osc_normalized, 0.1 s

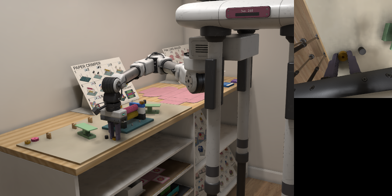R 547 192 886, 0 0 -100, 100 -2 0, 23. Base. Camera -369 1233 1381, 56 -79 -23, -82 -57 -4

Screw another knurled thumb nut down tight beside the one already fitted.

[0.003, -0.001, 0.043, 0.000, 0.000, 0.000, 1.00, 0.000, 0.000, 0.000]
